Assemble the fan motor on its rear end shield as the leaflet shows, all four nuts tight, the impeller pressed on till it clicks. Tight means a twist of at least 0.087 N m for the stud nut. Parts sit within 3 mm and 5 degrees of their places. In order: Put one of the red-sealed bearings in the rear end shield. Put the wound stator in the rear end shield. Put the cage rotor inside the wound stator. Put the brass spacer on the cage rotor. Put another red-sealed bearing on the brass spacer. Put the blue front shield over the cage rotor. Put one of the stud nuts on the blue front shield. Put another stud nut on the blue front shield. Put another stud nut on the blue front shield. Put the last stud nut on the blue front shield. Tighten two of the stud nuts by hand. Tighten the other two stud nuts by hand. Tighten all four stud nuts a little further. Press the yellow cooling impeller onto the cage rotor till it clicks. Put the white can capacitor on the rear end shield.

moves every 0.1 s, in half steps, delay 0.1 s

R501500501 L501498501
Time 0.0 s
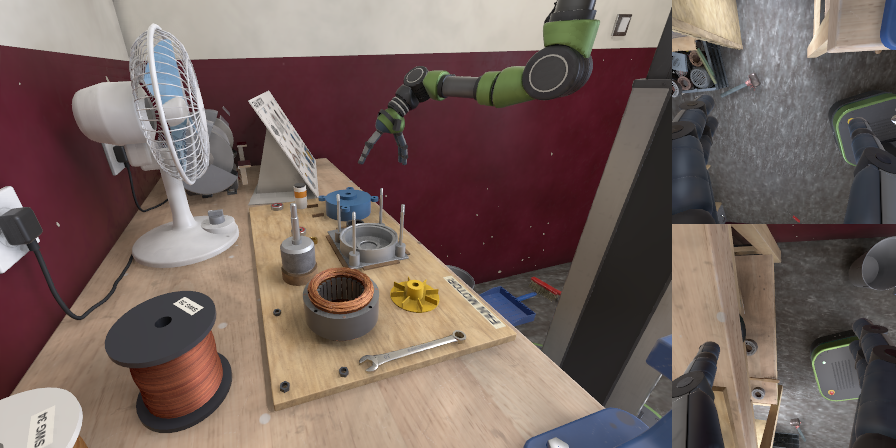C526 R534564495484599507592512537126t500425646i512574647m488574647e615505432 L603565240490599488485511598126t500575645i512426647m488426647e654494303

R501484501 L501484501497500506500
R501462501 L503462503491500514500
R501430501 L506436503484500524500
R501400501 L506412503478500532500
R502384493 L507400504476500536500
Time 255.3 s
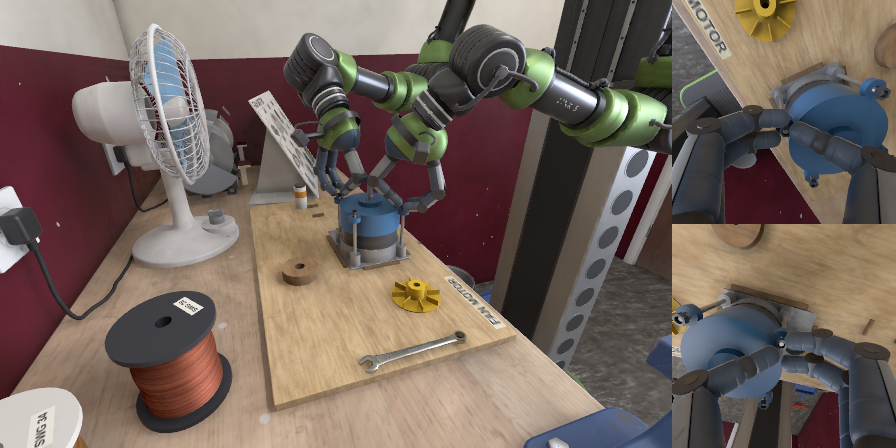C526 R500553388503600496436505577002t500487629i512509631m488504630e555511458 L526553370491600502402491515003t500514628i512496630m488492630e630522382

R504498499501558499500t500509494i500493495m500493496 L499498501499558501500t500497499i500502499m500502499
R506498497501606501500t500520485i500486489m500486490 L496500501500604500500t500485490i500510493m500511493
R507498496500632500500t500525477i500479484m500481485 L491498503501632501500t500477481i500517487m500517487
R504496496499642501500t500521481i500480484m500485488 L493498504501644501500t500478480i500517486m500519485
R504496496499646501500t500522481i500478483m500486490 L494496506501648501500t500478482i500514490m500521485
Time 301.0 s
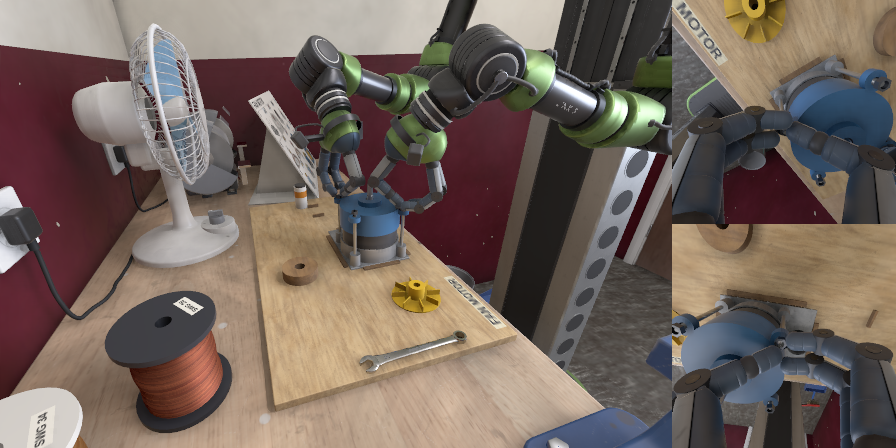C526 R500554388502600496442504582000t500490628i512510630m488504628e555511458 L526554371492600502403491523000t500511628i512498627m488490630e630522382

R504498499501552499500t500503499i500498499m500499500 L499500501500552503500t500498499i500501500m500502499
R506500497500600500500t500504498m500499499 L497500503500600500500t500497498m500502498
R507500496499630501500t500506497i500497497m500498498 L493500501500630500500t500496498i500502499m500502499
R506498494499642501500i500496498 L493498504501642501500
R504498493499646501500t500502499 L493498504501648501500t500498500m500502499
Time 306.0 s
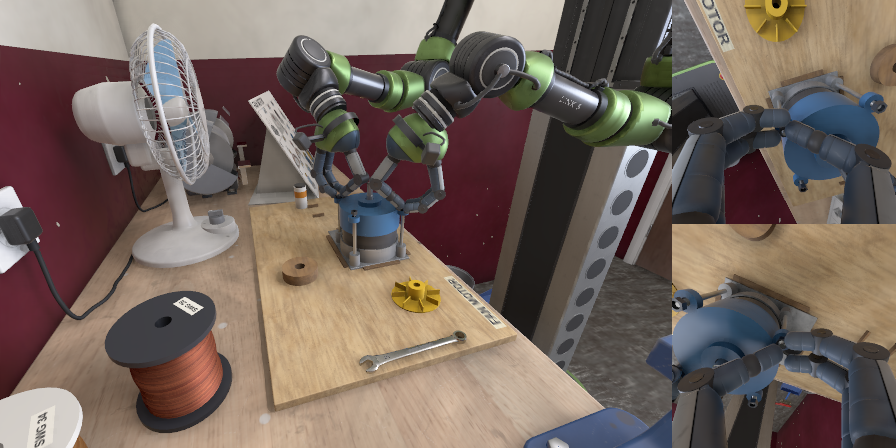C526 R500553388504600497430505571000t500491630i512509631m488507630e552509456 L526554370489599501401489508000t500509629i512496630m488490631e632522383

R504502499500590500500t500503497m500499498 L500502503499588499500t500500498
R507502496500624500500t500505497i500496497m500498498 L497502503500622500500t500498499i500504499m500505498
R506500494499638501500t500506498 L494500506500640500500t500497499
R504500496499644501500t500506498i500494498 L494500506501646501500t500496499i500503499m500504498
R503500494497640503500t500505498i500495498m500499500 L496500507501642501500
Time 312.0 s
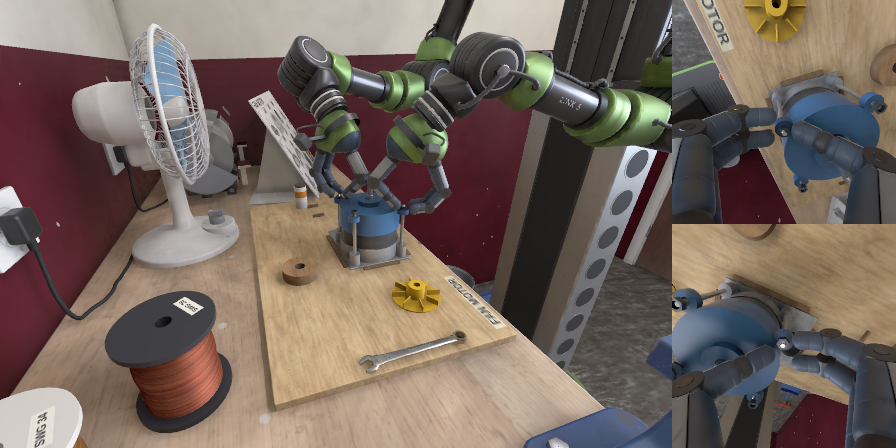C526 R500554388504600497429505571014t500484629i512516631m488514630e553509456 L526554370489599501401489507014t500516630i512485630m488485631e633522383

R500500500500526500500t500502499i500498499m500498499 L501500501500518500500t500497499i500501500m500502499
R500500500500572500500t500510494i500492496m500492496 L499500501500554497500t500490494i500507497m500507496
R503500500499588499500t500501500i500499500m500499500 L499498501499566499500t500483489i500512494m500512493
R506498500497562500500t500508495i500493497m500494497 L499496501500548500500t500479483i500517490m500517490
Rt500499503i500500502m500501502 Lt500483487m500513493
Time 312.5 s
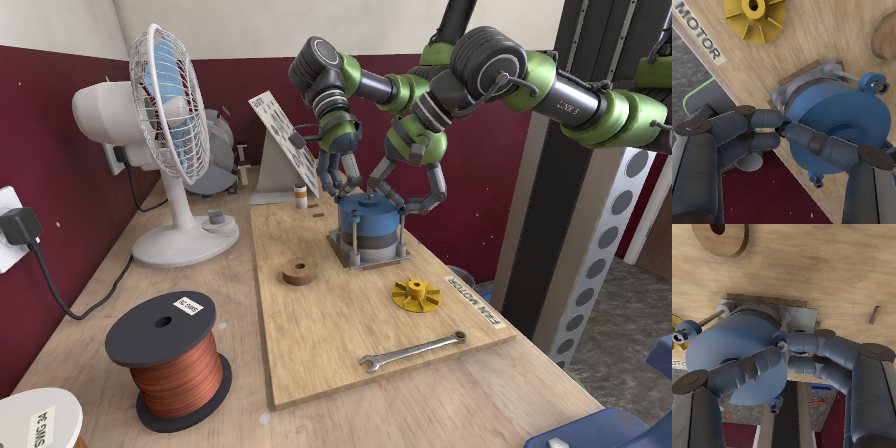C526 R500554388503600496459505591005t500489627i512511629m488510629e557512460 L526554370491600503406490533000t500509626i512493627m488490628e630522382

R504498502499508501500t500506497i500495498m500495498 Lt500486490i500506498m500513494
Rt500514491i500489494m500489495 L504498502500502500500t500489493i500501502m500511496
Rt500518486i500485491m500485491 Lt500491495i500499503m500510497
R501498504500474500500t500516488i500487492m500490494 Lt500484488i500504498m500515492
R498498507501428501500t500507495i500493496m500502501 L504498502500502500500t500481484i500507495m500517490
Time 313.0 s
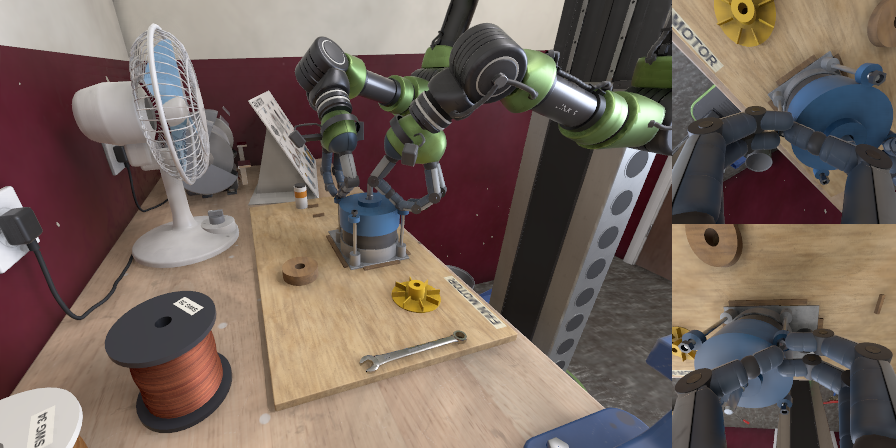C526 R500554387502600495465506594000t500491627i512510629m488500624e559513461 L526554370491600504408490539000t500509627i512499626m488490629e628522382

R498498507500412500500t500497501i500502500m500512505 L501500501500522500500t500479483i500509494m500519489
R500498506499434499500t500493502i500505501m500515506 L501500501500556500500t500479482m500520488
Rt500492503i500506502 L500500503500586500500i500508495
L498500504500604500500t500478481i500508494m500522487
Rt500498501i500502501 L498500504503610500500i500508494
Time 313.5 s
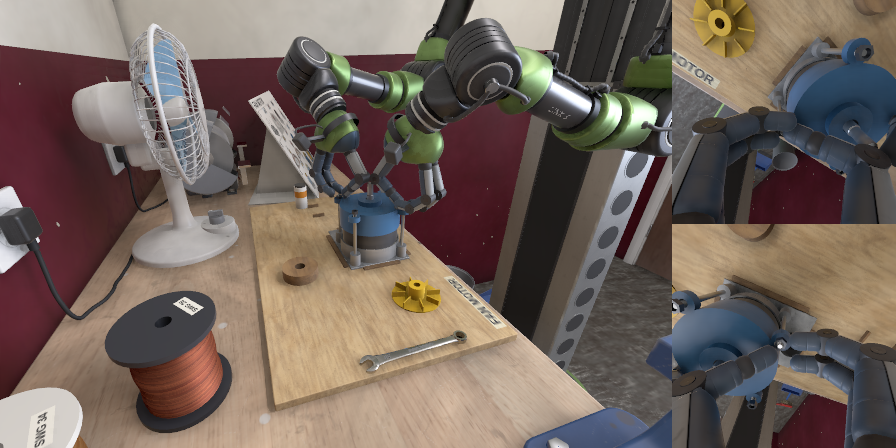C526 R500554388504600496430506571012t500485629i512514630m488513630e553509457 L525554371493600506427491567000t500508627i512502625m488489629e624522381

L498500504503610500500t500477480i500508493m500523486
L500500503503564500500t500487491i500504497m500513494
L503500500500482500500t500501500i500500499m500501500
L506502497499408499500t500502500i500499500m500499500
L510502496499366499500m500499500
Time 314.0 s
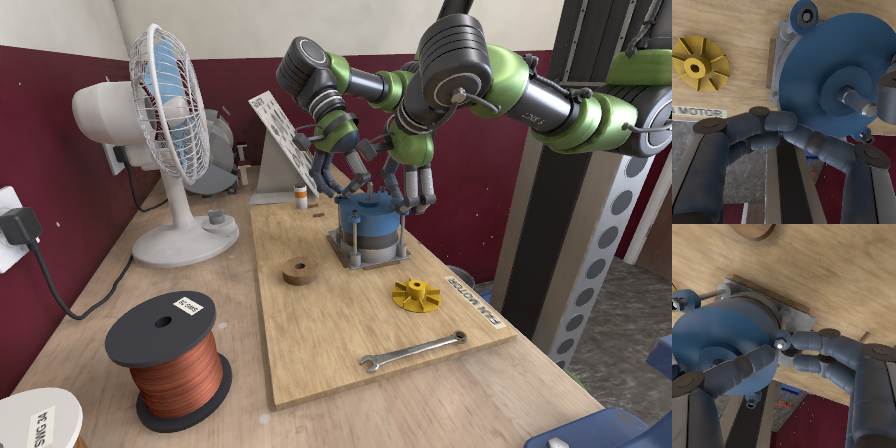C526 R500554388504600496429506570014t500484630i512515631m488515630e552509457 L525554371496599509459490591000t500508627i512501625m488490629e612521377

L511500497499356501500t500499500
L510498499498356504500t500499500m500501500
L507498502498378504500t500503502i500495505m500503501
L504498502498424504500
L500500500498484504500t500503502m500504501
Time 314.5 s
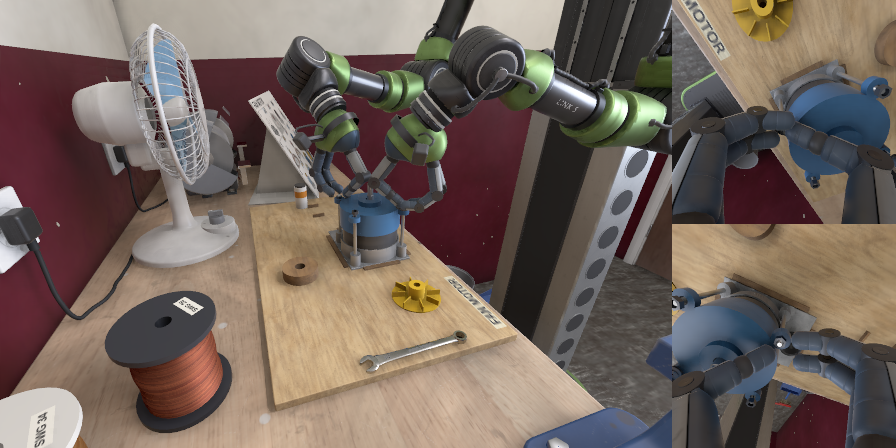C526 R500553388504600496429506570014t500484630i512515631m488515630e552509456 L526554371492600502402491517000t500511628i512499627m488490630e630522382

L497500500500550503500m500504501
L496500501501600501500t500499500i500501500m500501500
L493500501501630501500t500487492i500509495m500508495
L490500504501642501500t500478482i500517488m500515489
L491498505501646501500t500483486i500513490m500514490
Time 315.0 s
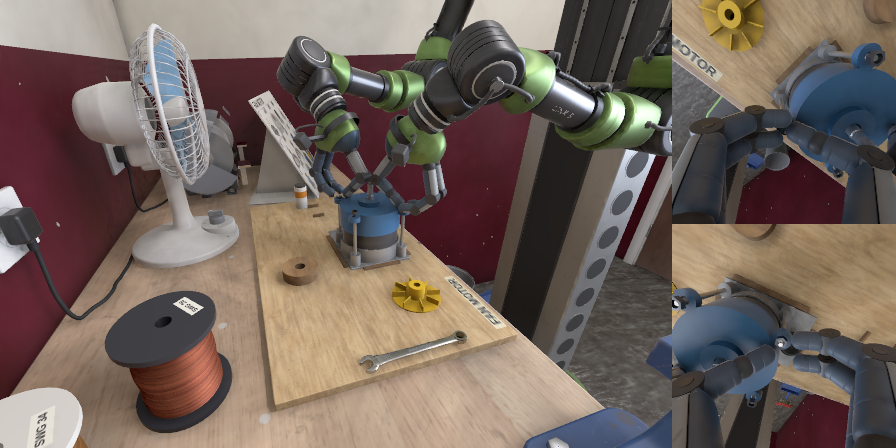C526 R500553388504600496429506570014t500484630i512515631m488515630e552509456 L526554371493600506423491563000t500510627i512500628m488492630e625522381

L494498503503618503500t500489493i500505496m500511494
L497498497501530501500t500500501i500498501m500502499
L499498493501440501500t500504502i500495503m500498501
L502498493500380500500i500495503m500497501
L504500493500358500500
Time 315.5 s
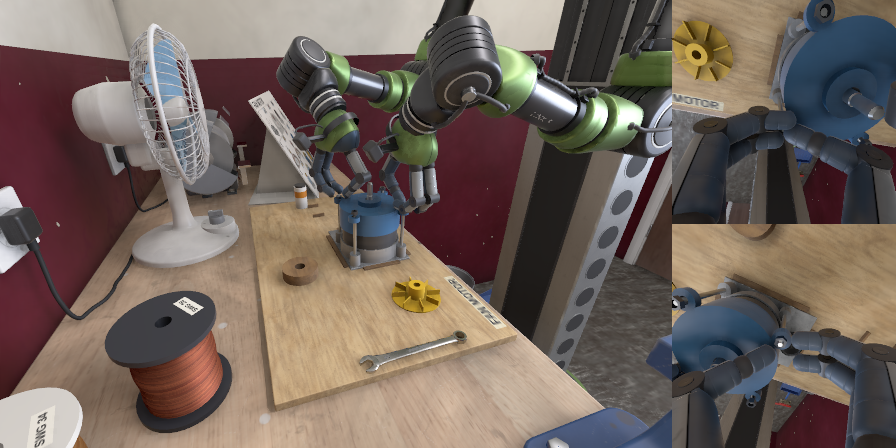C526 R500553388504600496429506570014t500484630i512515631m488515630e552509456 L526554371495600508447490584000t500509626i512500627m488492630e615521378

L506500497499356501500t500501501i500498501
L507498502498366504500t500499503i500498502m500504500
L504496502498410504500t500503503i500498502m500504501
L503498503498464504500t500502502m500499501
L499500501500532503500t500498498i500501499m500502498
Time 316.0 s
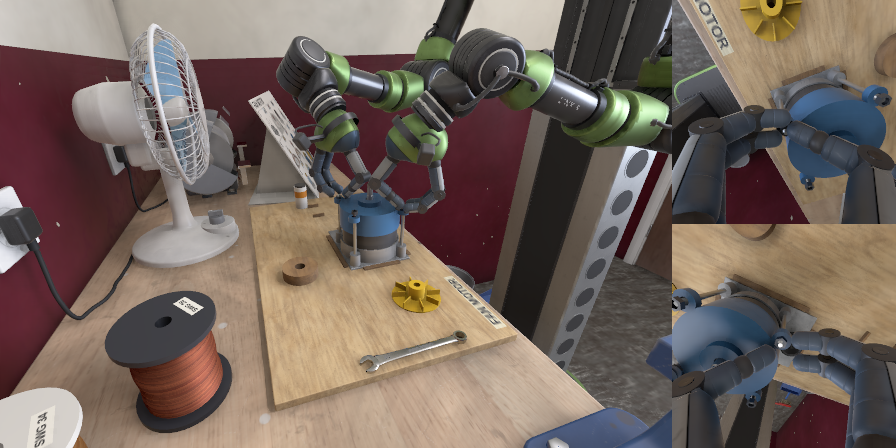C526 R500553388504600496429506570014t500484630i512515631m488515630e552509456 L527554370491600502401491512001t500512629i512497630m488492631e631522382

L494502503500588500500t500496498i500503499m500502498
L493500501500624500500
L491498503501640501500t500498500
L493498504503644503500m500503499
L494498506503636503500
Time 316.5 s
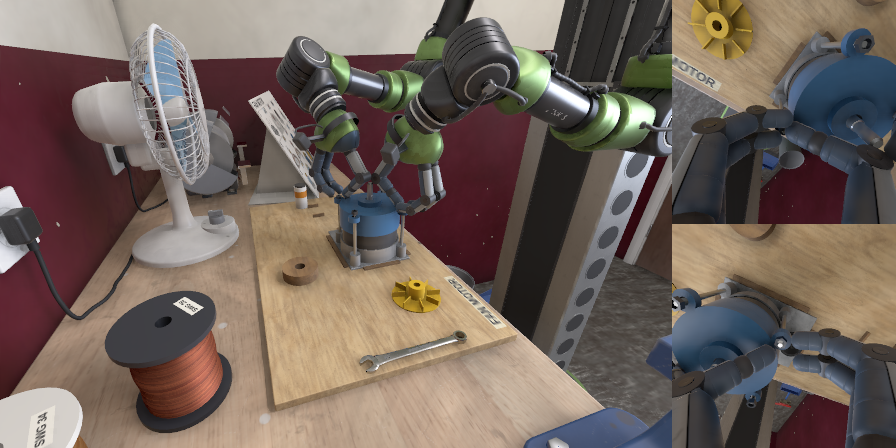C526 R500553388504600496429506570014t500484630i512515631m488515630e552509456 L526554371494600507433491574000t500510627i512499630m488491631e622522381

L497500503501558501500m500501499
L499500499500464500500t500501500i500499500m500499500
L503500497500392500500t500503500i500498500m500498500
L506500497500362500500t500504500i500496500m500497500
L509500497500356500500t500505500i500495500m500496500
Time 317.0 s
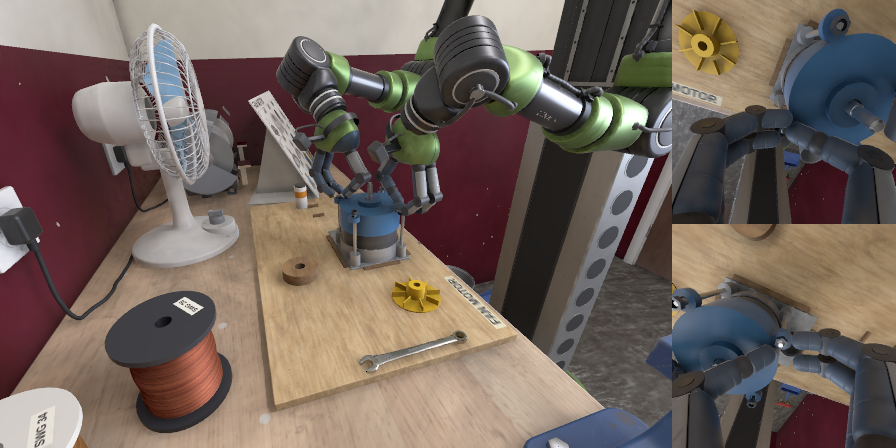C526 R500554388504600496429506570014t500484630i512515631m488515630e552509456 L525554371494600507436491576000t500511627i512498630m488490630e618522379

L508500500499358501500t500506501i500489500m500494500
L504496502498392504500t500505502i500490501m500493501
L501494501498438507500t500505502i500492501m500496501
Lt500502502
L501498501t500499501m500501500
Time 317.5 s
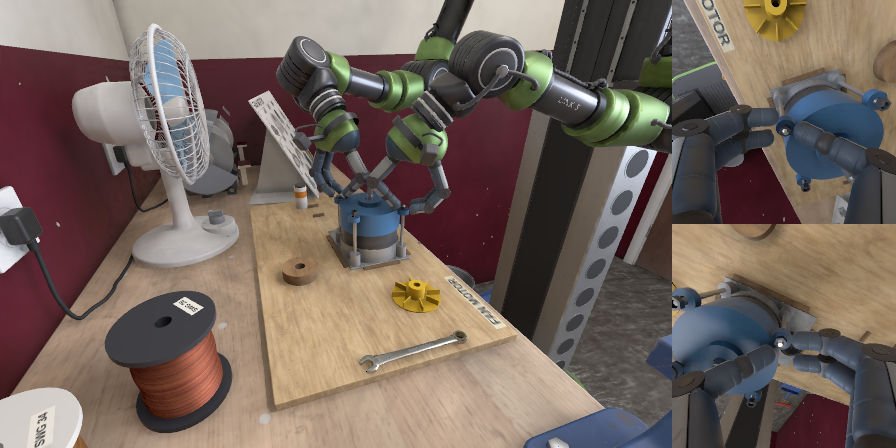C526 R500553388504600496429506570014t500484629i512515631m488515630e552509456 L526554370490600501401490508016t500518629i512487630m488484631e632522383

hold
hold
hold
R503496500501524501500t500502500i500498500m500499500 L501496501500508500500t500498500i500501500m500502500
R504496499501550501500t500504498i500497499m500498499 L500494500500514500500t500496498i500502499m500503499
R506496497501568501500t500501500i500499500m500499500 Lt500499500i500501500m500501500
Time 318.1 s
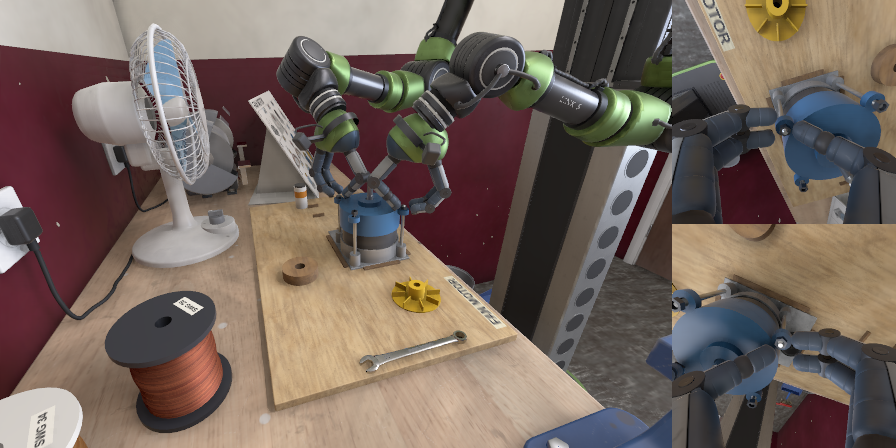C526 R500553388504600496432506573014t500484629i512515631m488515630e553509457 L526554371489599501401489508014t500516630i512486630m488485631e632522383

R504498499499568501500 L500496500500508500500
R504496499499548501500t500499501 L501498501t500501501
R503498500
hold
hold
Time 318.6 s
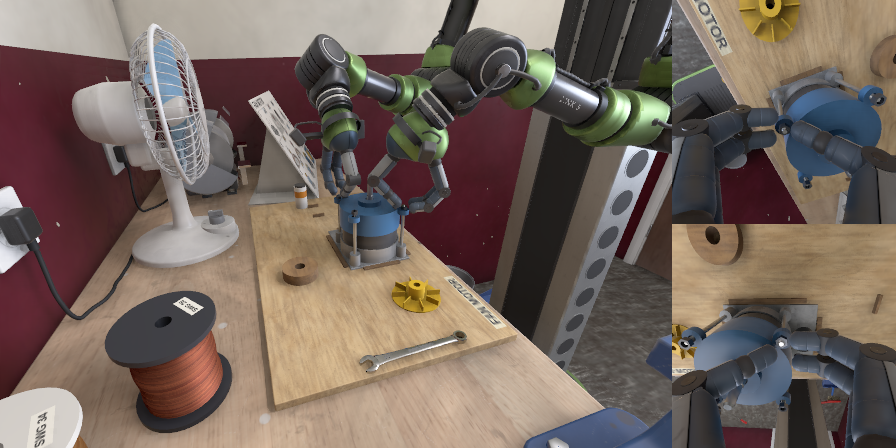C526 R500553388502600495465505594011t500485629i512514631m488514630e559513461 L526553370490599501401490514011t500515630i512487630m488487630e631522383

hold
hold
R501502501t500503498i500498499m500498499 L503502500t500497498i500501499m500502499
R501504501t500509494i500493496m500493497 L504504502t500490494i500507497m500507497
Rt500505500i500495500m500495500 Lt500495500i500505500m500505500
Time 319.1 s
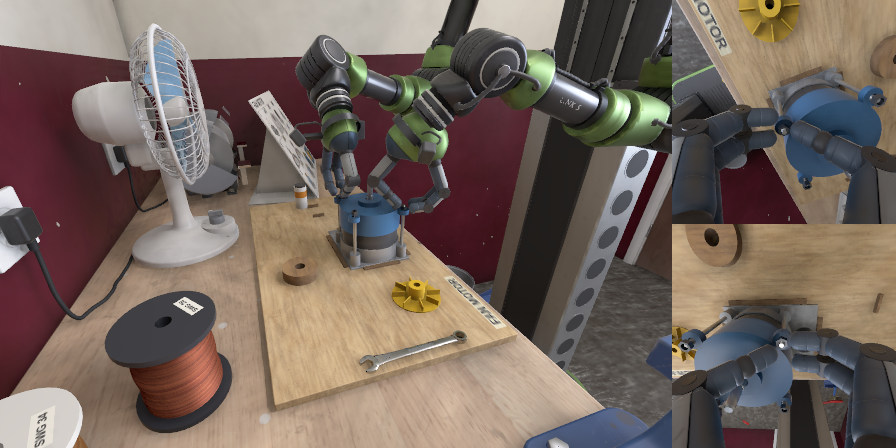C526 R500553388502600495466505594009t500487629i512513630m488513630e559513461 L526553370490599502401490514009t500514629i512487630m488487630e632522383

Ri500496501 L501502501t500497502m500504501
Rt500496503i500502502m500497502 Lt500503503i500503502m500498502
Rm500496501 Li500504501
Rm500495500 Lt500501500i500502500m500501499
Rt500504498i500496498m500499498 Lt500490495i500505496m500508496
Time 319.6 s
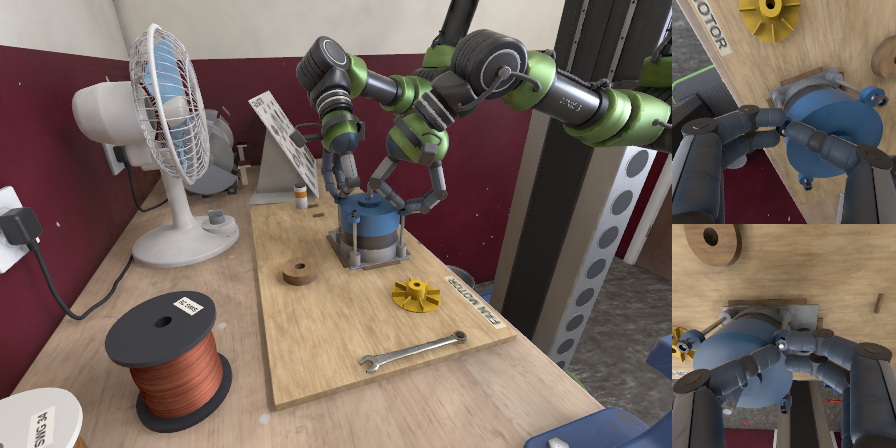C526 R500554388502600495466505594004t500488629i512511631m488507631e559513461 L526554370490599502401489514002t500511629i512494631m488490631e632522383

Rt500506498m500500498 Lt500492496i500502497m500506497
R501500501500504500500 L501500501499502499500t500497499i500500499m500503499
R503498500500516500500t500502499m500501500 L501500501499514499500t500497499m500505498
R503500500500530500500t500502499 L501500501500530500500t500496498i500499501
R503500500500542500500t500503499i500496499m500499500 L500500503500540500500
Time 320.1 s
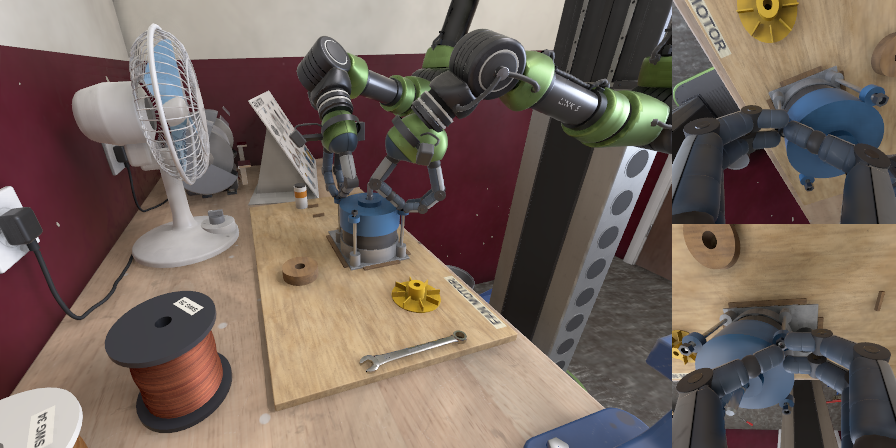C526 R500554387502600495471505596000t500491628i512509630m488506629e559514461 L526554370490600502402490518000t500508628i512495629m488490631e631522383

R503500500499544501500i500496498 L500500503500544500500t500495497i500501499m500506497
R503500500499532501500i500495498 L500500503500532500500i500502499
R501500501t500504498i500494497m500498499 Lt500494497m500507497
Rt500505497 Lt500494496m500507496
Ri500493497m500498499 Lt500493496i500502499m500508496
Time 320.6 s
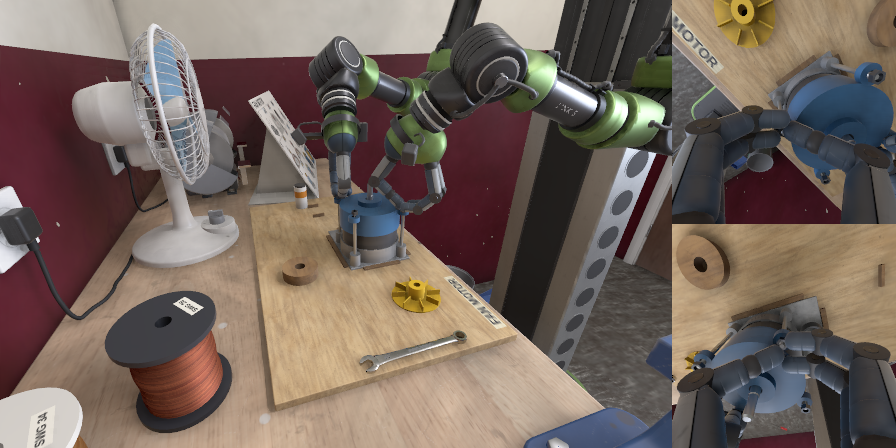C526 R501554387500600495493505600000t500491628i512509631m488504628e563515463 L526554370491600504409490540000t500508628i512496628m488490631e628522382

Rt500506496i500493496
Ri500492496m500498499
R501500501500508500500 L501500501500508500500t500491495i500502499m500509495
R501500501500522500500t500507496i500491496m500498499 L501500501500522500500
R500500500500536500500 L501500501500536500500t500491494i500503499m500510495
R500500500500544500500t500509495i500490495m500498499 L500502503500544500500
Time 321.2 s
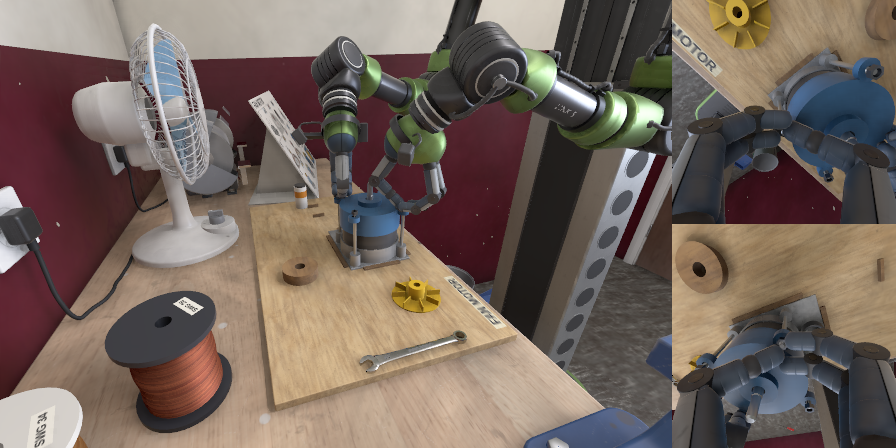C526 R501554387500600495501505600000t500491628i512510631m488502628e564516464 L526554370491599505412490547000t500508628i512498627m488490631e627522382

R500500500500538500500 L501502501500538500500t500489493i500503498m500511494
R501500501500524500500t500510494i500489494m500497499 L501500501500524500500
Lt500488492i500503498m500513493
Rt500511493i500488493m500497498
hold
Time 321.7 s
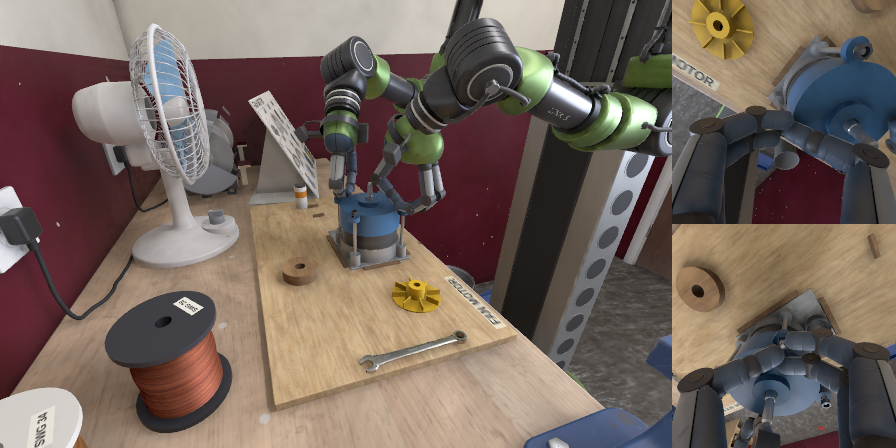C526 R500554387499600495521505598000t500491628i512510631m488501627e567517464 L525554371492599507423490563000t500508628i512499627m488490631e623522381

Rt500512492i500487492m500497498 Lt500487491i500504497m500514492
R501500501500502500500
R501502501500510500500 L503502503500508500500
R501502501500518500500t500513491i500486491m500497497 L503502503500516500500t500486490i500504497m500515491
R501502501500524500500 L503502503500524500500
R501502501500524500500 L501502501500524500500t500485489i500505497m500516491
R501500501500518500500t500514490i500484490m500496497 L501502501500518500500
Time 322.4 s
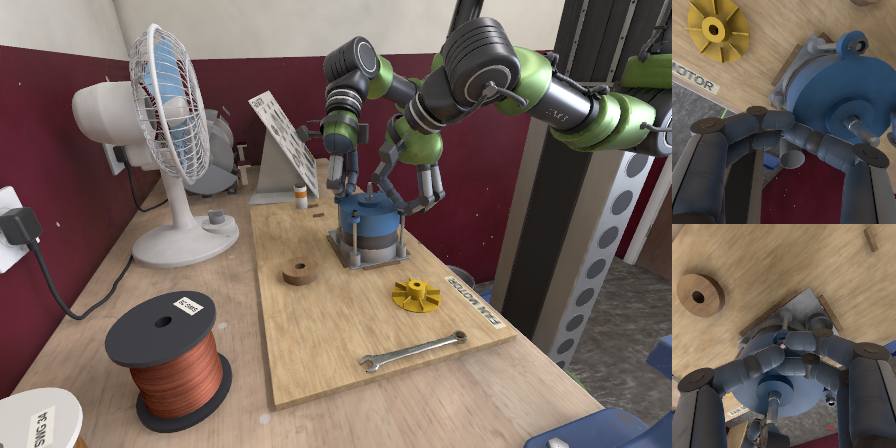C526 R500554386498600495528505596000t500492628i512510631m488500627e567517465 L525554371493599507429490569000t500508628i512500627m488490631e621522380

hold
Lt500484488i500506496m500517490
Rt500515489i500483489m500495497
Lt500483487m500518489
hold
Rt500516488i500482488m500494496 L504502502500504500500t500482486i500507495m500519488
L504500502500510500500
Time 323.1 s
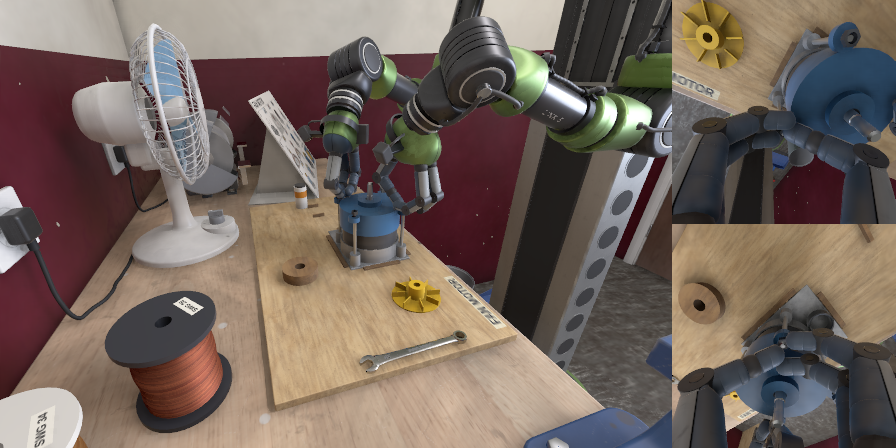C526 R500554386498600496535505593000t500492628i512510631m488499627e568517465 L525554371493599508434490575000t500508628i512501627m488490631e620522380

Rt500517487i500481487m500494495 L503500503500516500500
L501502501500518500500t500481484i500507494m500520487
L503502503500516500500
Rt500518486i500480486m500493495
Lt500480483i500508493m500521486
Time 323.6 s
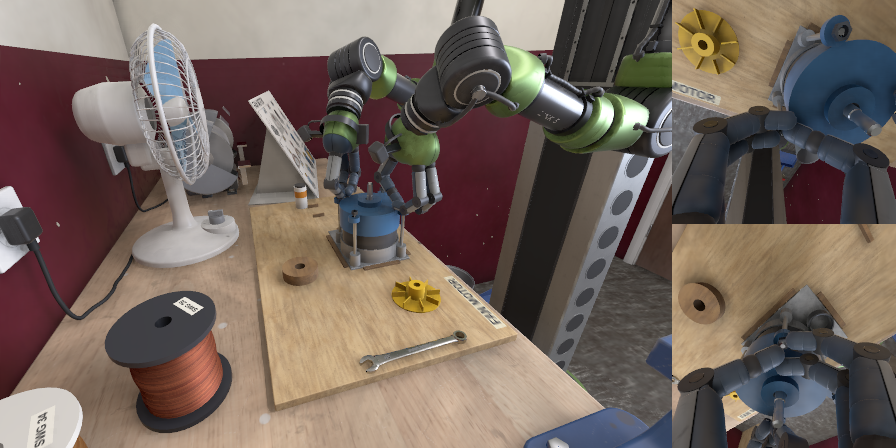C526 R500554386498600496535505593000t500492628i512510631m488499626e568517465 L525554371494599509442490581000t500508628i512501627m488490631e618522379

Rt500519485i500479485m500493494
hold
Lt500479482i500509493m500522485
Rt500520483i500478484m500492493 L501498501
hold
Lt500478481i500509492m500523484
Rt500521483i500477483m500492493
Rt500518485i500480486m500493494 Lt500480483i500509493m500521486
Rt500508495i500491495m500497498 Lt500491494i500504497m500510495
Rt500499500i500500501m500501500 Lt500501500i500499500m500500501
Rt500498500i500502500m500502500 Lt500502500i500498500m500498500
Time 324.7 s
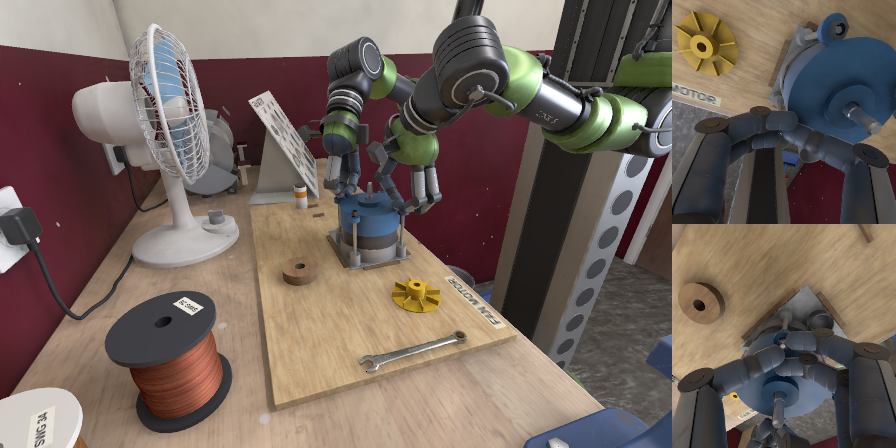C526 R500554386498600496535505593000t500492628i512510631m488498626e568517465 L525554371495599509443490582000t500508628i512502626m488490631e617522379

Rt500496500i500504500m500503500 Lt500504500i500497500m500496500
Rt500497500m500505500 Li500497500
Ri500501500m500509502 Li500491502m500499500
R501500501 Lt500501501i500491502
Rt500498500i500501500m500507501 Lt500502501i500492502m500499500
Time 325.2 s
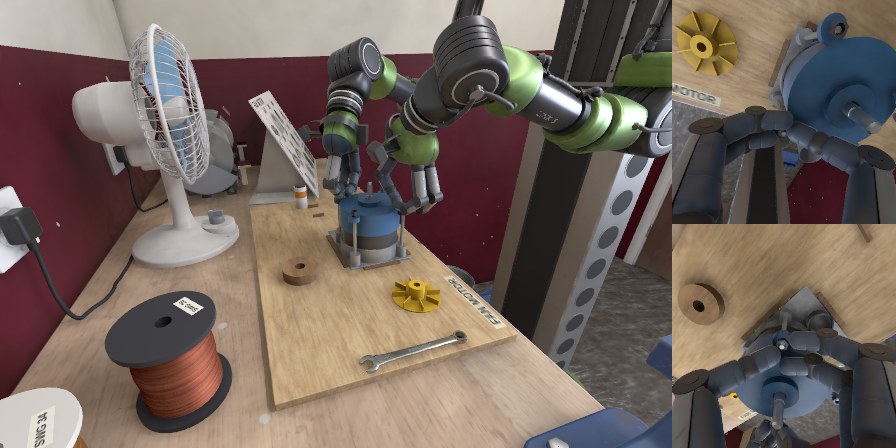C526 R500554386498600496536505593003t500488628i512513631m488504627e568517465 L525554371495599509444490582002t500512628i512497627m488487631e617522379

R501498501499502501500t500497501i500503500m500506502 Lt500504501i500493502m500498500
R500496503497504500500t500497501m500506502 L504498502499502501500i500494502
L506498500
Rt500498501
R503498503i500499500
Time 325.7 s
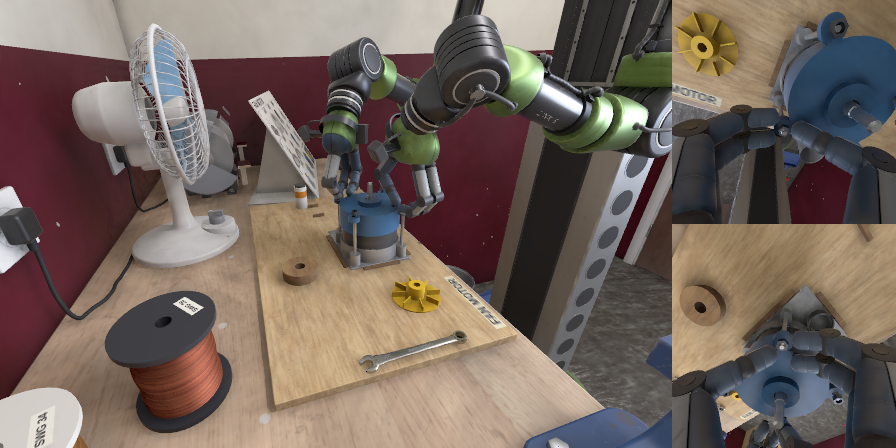C526 R500553387498600495537506593012t500485629i512516631m488513630e568517465 L525554371494599508444490582012t500515629i512487630m488485631e617522379

Li500499500
hold
R501498501
L501498501500490500500t500499500i500501500m500501500
L501496501500466500500t500496497i500504498m500504498
L501496501500454500500t500498499i500501499m500502499
L501496501500462500500t500500501i500500501
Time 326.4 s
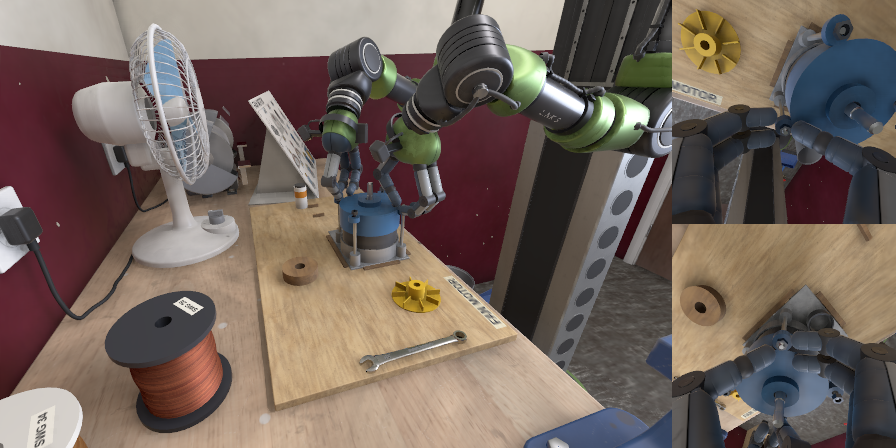C526 R500553387498600495538506593013t500484630i512515631m488514630e568517465 L525553371494599508439490578011t500515629i512486630m488486631e619522379

Li500499501m500499501
Lt500501501
hold
hold
L501502501t500498500i500502500m500502500
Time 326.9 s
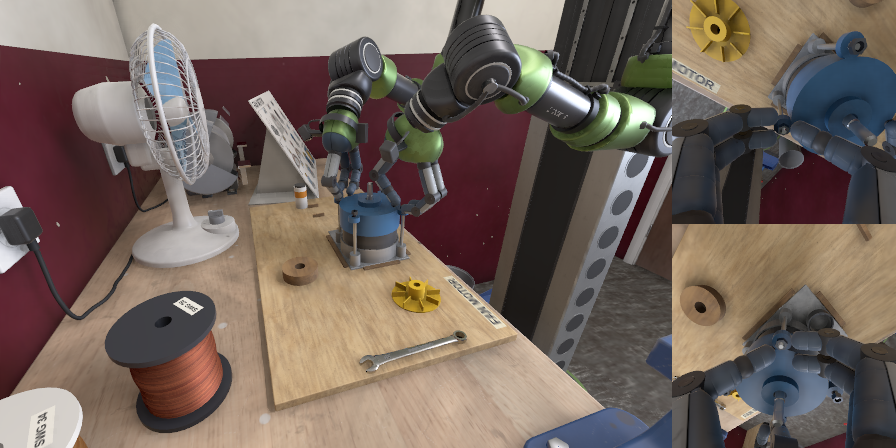C526 R500553387498600495538506593013t500484630i512515631m488514630e568517465 L525553371493599507427490567011t500515629i512486631m488487631e622522380

L503504500t500495497i500504498m500504498
Lt500497500i500503500m500503500
L501502501t500496500i500505500m500505500
Lt500497502i500504501
Lt500498501i500504501m500502501
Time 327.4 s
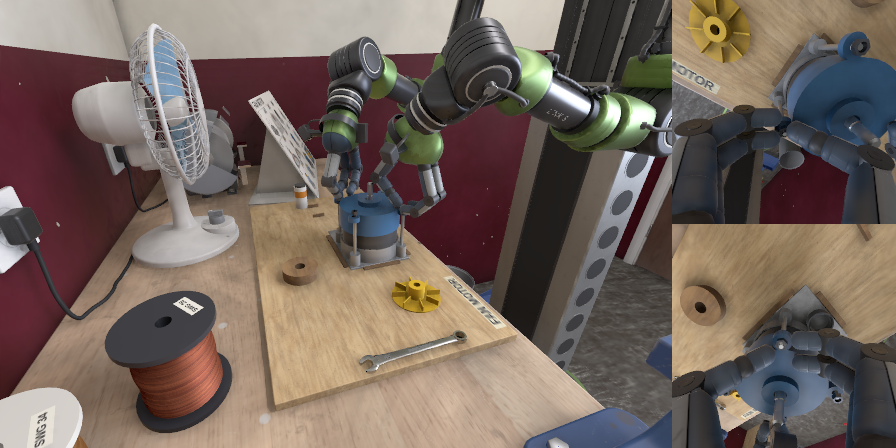C526 R500553387498600495538506593013t500484630i512515631m488514630e568517465 L525554370493599507427490567004t500511629i512490630m488490630e622522380

Lt500499500i500503500m500501500
Lt500497498i500501499m500503498
Lt500496498i500502499m500505498
Lt500496498i500502499
Li500502499m500505498
L503500503500502500500t500496498
L501500501500516500500i500501499m500506497
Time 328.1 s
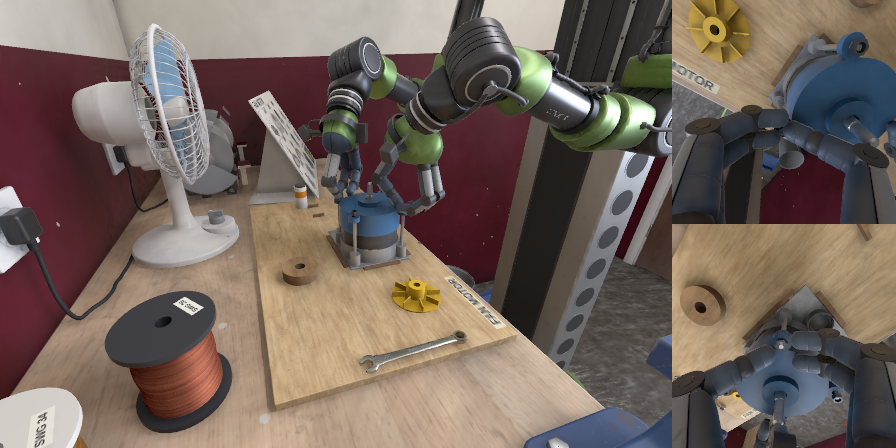C526 R500553387498600495538506593013t500484630i512515631m488514630e568517465 L525554371493599507427490567000t500508629i512495630m488490631e622522380

L500500503500530500500t500495497i500501499m500507497
L500502503500542500500
L500500503500542500500t500494496i500502499m500508496
L500500503500532500500
hold
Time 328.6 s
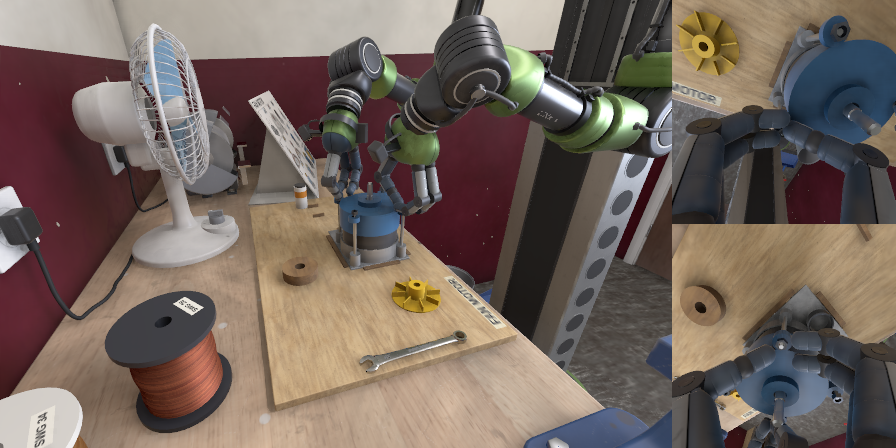C526 R500553387498600495538506593013t500484630i512515631m488514630e568517465 L525554371494599508444490582000t500508629i512496629m488490631e618522379

Lt500493496i500502499m500509496
hold
Lt500492495i500503499m500510495
hold
L503502503500504500500t500491494i500503498m500511494
L503502503500512500500
L503502503500520500500t500489493i500503497m500512493
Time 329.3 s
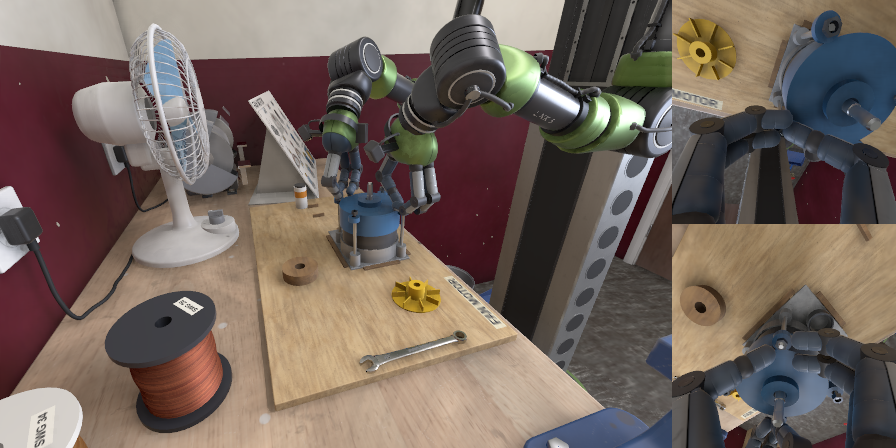C526 R500553387498600495538506593013t500484630i512515631m488514630e568517465 L525554371495599509449490585000t500508629i512498628m488490631e616522378

L503502503500526500500
L503502503500522500500
L501502501500514500500t500488492i500504498m500513493
hold
Lt500487491i500504497m500514492
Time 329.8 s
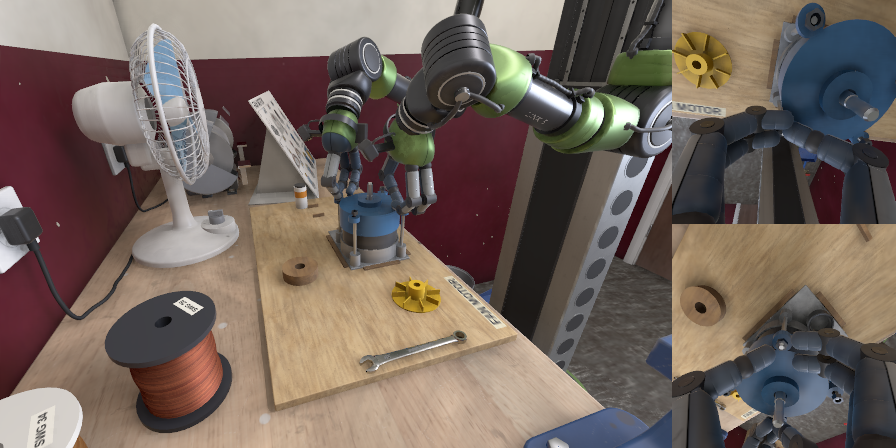C526 R500553387498600495538506593013t500484630i512515631m488514630e568517465 L525554371496599509461490592000t500508629i512499627m488490631e613521377

hold
Li500505497m500515492
L501500501t500486490m500516491
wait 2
Lt500485489i500506496m500517490
L501498501
Lt500484488i500506495m500518489
hold
Lt500483487i500507495
hold
Lt500492495i500503498m500509496
Lt500501500i500499500m500501500
Lt500502500i500498500m500499500
Lt500503500i500497500m500497500
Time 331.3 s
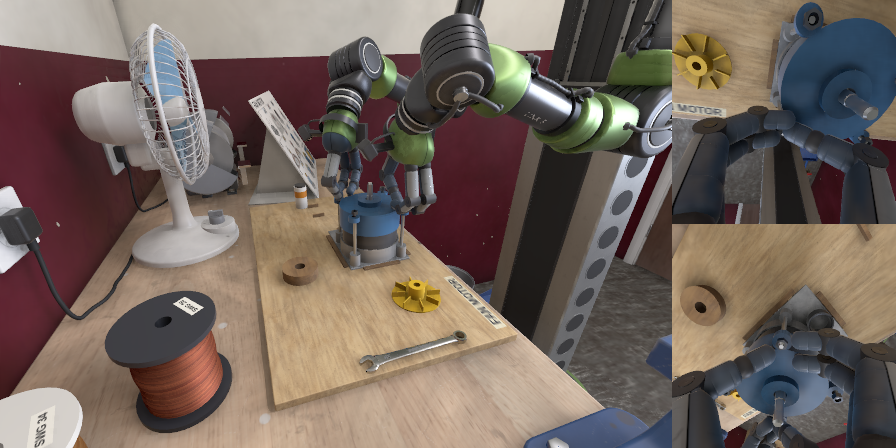C526 R500553387498600495538506593013t500484630i512515631m488514630e568517465 L525554371496599509462490592000t500508629i512500628m488490632e613521377

L501500501t500504500i500496500m500495500
Li500492501m500497500
Lm500499499
Li500495501m500501500
Lt500504501i500493502m500498500
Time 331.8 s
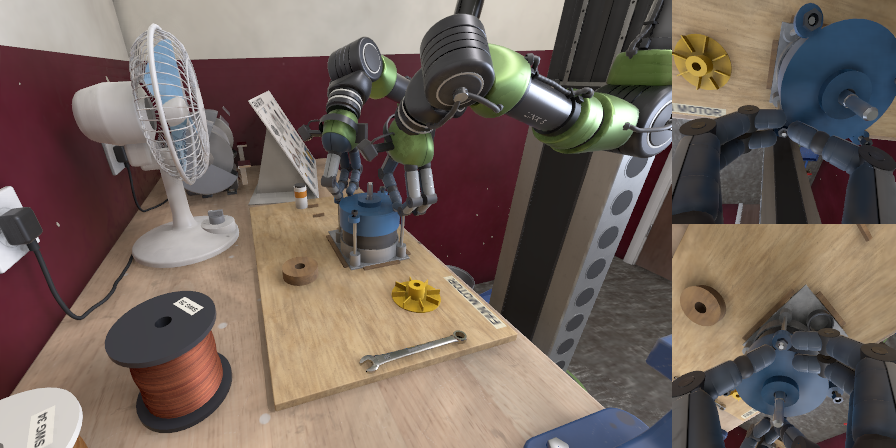C526 R500553387498600495538506593013t500484630i512515631m488514630e568517465 L525554371496599509462490592006t500512629i512492628m488487631e613521377

L504498502m500498500
Li500495502
L504498502i500497501
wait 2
R501496501500498500500 L501496501
R501482501500494500500 L501480501500494500500
